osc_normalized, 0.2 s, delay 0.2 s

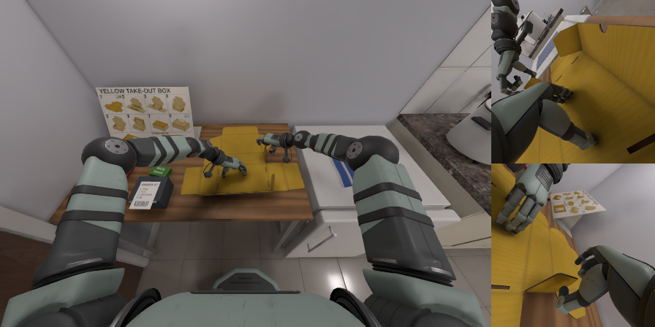R 666 -89 66, 24 25 -94, 49 80 34, 32, tips 13 9 91, 13 70 92, 5 37 62, -8 34 56. L 551 54 13, -1 -3 -100, -17 99 -3, 81, tips 13 7 103, 18 -89 104, 3 -90 105, -11 -90 102. Base. Head 0 52. Camera 127 0 633, 62 0 -78, 0 -100 0

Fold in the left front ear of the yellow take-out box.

[-0.216, -0.013, 0.127, -0.111, 0.126, 0.180, -0.07, -0.001, -0.044, 0.047, 0.000, 0.042, 0.048, 0.000, 0.000, 0.000, 0.000, 0.000, 0.000, -0.002, 0.004, 0.001, 0.000, 0.000, 0.000, -1.00, 0.000, 0.000, 0.000, 0.000, 0.000, 0.000, 0.000, 0.000, 0.000, 0.000, 0.000, 0.000, 0.000, 0.000, 0.000, 0.000, 0.000]
